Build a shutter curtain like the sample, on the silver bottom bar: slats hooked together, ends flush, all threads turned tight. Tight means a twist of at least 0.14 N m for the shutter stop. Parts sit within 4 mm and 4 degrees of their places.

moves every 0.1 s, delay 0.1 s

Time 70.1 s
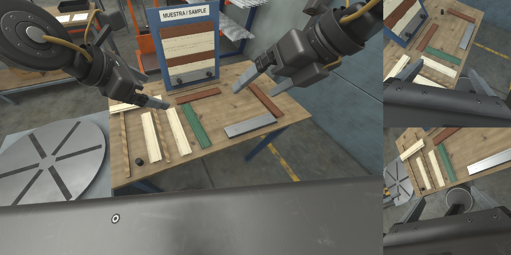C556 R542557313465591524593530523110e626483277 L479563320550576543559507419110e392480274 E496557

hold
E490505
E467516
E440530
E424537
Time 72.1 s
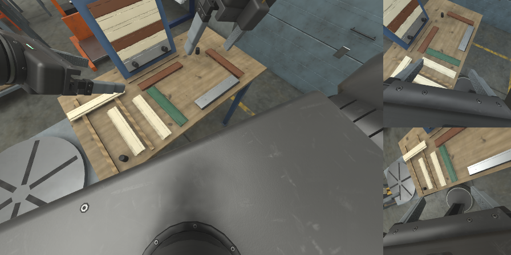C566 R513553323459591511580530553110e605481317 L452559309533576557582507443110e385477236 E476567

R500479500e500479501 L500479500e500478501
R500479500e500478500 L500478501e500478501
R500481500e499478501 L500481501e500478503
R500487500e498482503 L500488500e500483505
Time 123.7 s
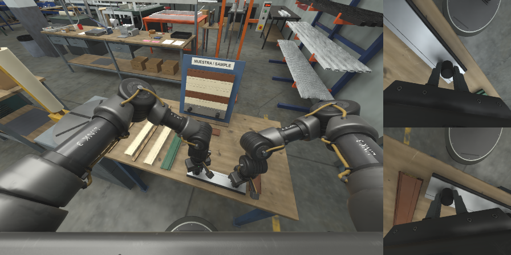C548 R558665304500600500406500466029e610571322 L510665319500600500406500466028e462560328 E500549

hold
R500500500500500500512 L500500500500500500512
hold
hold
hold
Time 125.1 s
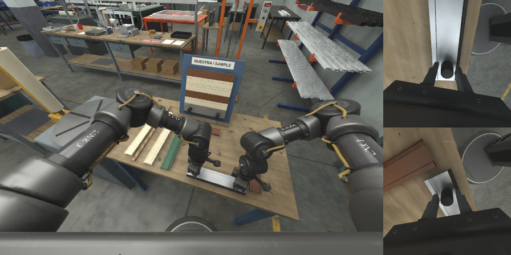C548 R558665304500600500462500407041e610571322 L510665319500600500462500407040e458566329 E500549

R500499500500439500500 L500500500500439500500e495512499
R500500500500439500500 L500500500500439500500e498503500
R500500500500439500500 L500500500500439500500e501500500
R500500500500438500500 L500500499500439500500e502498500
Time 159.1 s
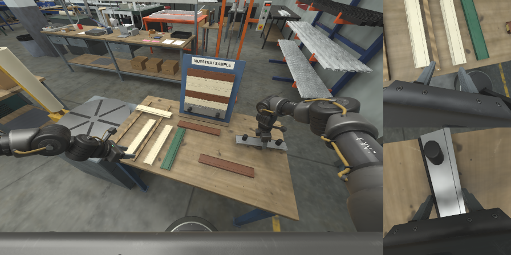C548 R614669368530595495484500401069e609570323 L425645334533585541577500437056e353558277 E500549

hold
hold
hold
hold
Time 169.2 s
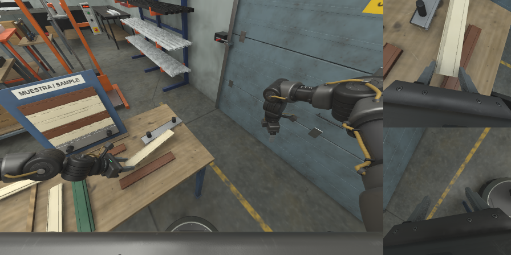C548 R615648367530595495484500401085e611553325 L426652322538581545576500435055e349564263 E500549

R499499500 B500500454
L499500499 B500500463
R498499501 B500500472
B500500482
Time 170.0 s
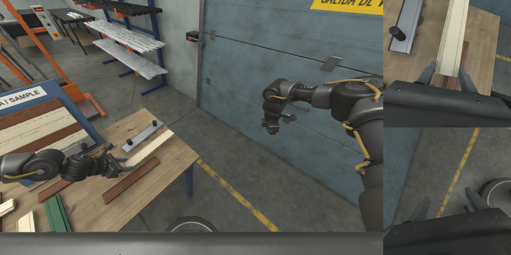C548 R614648368530595495484500401085e613553323 L426652322538581545576500435055e350564267 E500549

R498500502 L499501501 B515501543
R497500503 L498501501500500499500 B519501554
B522501562
R498500501 L498500500 B524502570
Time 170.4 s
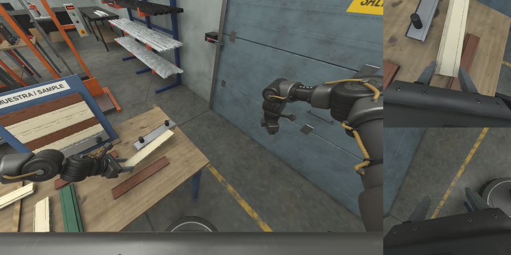C548 R614648368530595495485500401085e613553323 L426652322538581545576500435055e349564266 E500549

B526502576
L499500499 B527502577
B528502576
B526502573
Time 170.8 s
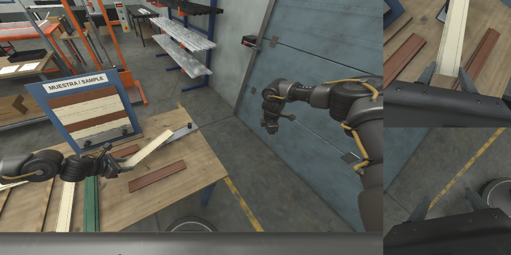C548 R613648368530595495485500401085e616553318 L425652322538581545576500436055e351564269 E500549

B524502568
B521501560
B518501551
R501499498 L501499499 B514501540
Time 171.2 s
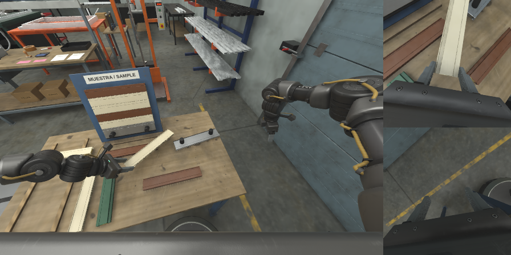C548 R613648368530595495485500401085e613553322 L425652322538581545576500435055e350564265 E500549

L502499500 B509501526
R502500498 B504500512
R503500497 L502498500
hold
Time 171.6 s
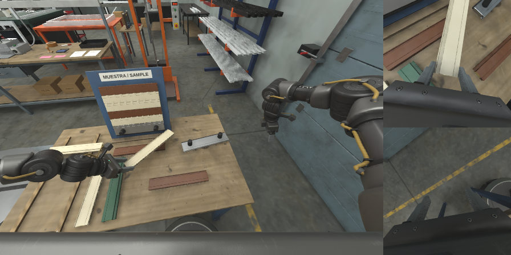C548 R614648368530595495485500401085e613553322 L426652322538581545576500435055e350564265 E500549

R501499499 L501499499
hold
hold
hold
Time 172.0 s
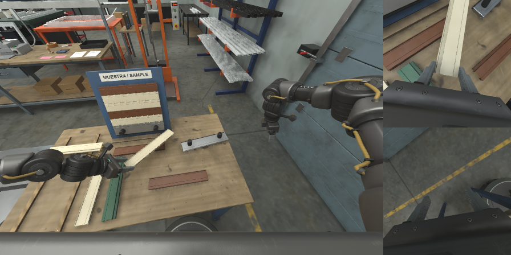C548 R614648368530595495485500401085e614553322 L426652322538581545576500435055e350564266 E500549

hold
R498501500500493500483 L499502500500504500500
R495502502501486499500 L497505501500509500500
R492503505502477498500 L495508503500514501500
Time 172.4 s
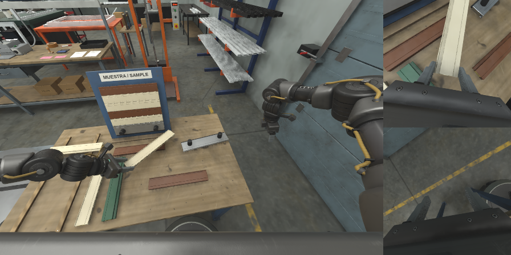C548 R613648368531595497491500400085e613553323 L425653322540581543574500433055e349564266 E500549

R489503505502471498500 L494510503500518501500
R487504506502467498500 L494512503499521501500
R487505506502466498500 L493512503499522501500
R486505506502465498500 L493513504500521501500
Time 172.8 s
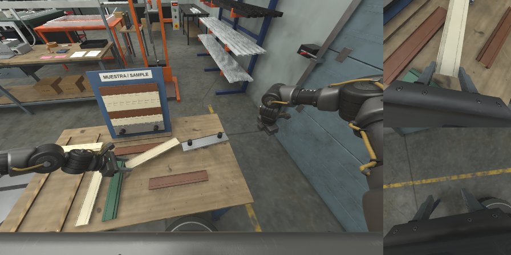C548 R609650370531594513533502405068e617551321 L423657323549582530553500415055e350564268 E500549

R486504506502465498500e515504491 L493514504500519501500
R485504505502465498500e516505490 L496517502500514501500
R486505505502466498500e514502490 L500518501500508501500
R485505505502466498500e514503489 L504518501
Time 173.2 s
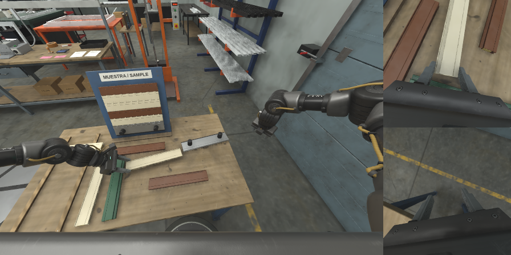C548 R603652372523593530574503433068e622552317 L421664325553583518531500405055e353565274 E500549

R484504505502465498500e517509488 L505515502
R484504504503465499500e517506487 L504508501e504504507
R485506503502465499500 L502504500e502502504
R484502504503465499500
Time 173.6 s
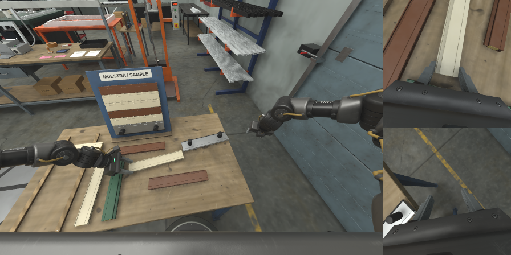C548 R597653374510591539595502470068e628554313 L422669325554583517530500405055e355568278 E500549

R483505503502465500500e513511488 Le500500500
R483505502502465501500e513512488
R483504502502465501500
R483504502503465502500
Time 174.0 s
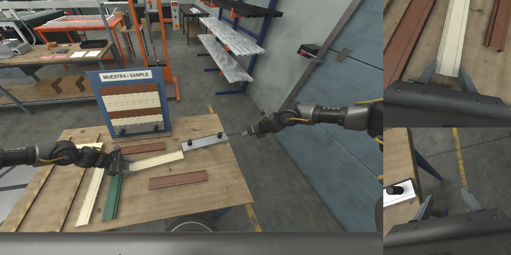C548 R590655375490590542598502520068e633557309 L423669325553583517530500405055e356568279 E500549

R483505501502465503500
R483505500502465503500
R483504501502465502500
R484504500502465502500e488509511
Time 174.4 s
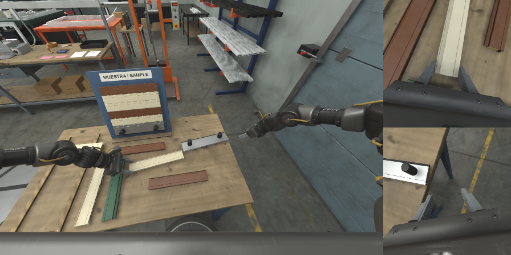C548 R582658376465588532572503569068e632559309 L423669325553583517530500405055e356568279 E500549

R484504499502465502500e484507513
R484505499502465503500e479508516
R485504499502465503500e474508519
R486505498501465502500
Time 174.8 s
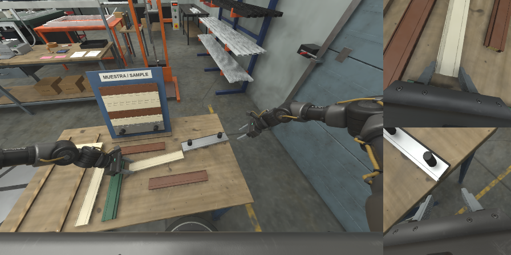C548 R575659376450586513529503596068e626561314 L423669325553583517530500405055e355568279 E500549

R486504498502466502500
R486507498502466502500
R488510498501470502500
R490518498501481501500
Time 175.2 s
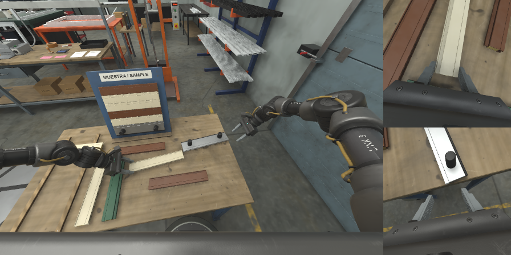C548 R570662375447584489481500598068e611564323 L423669325553583517530500405055e356568279 E500549

R492522498
R492518496 L500499499
R492508497
R494502498
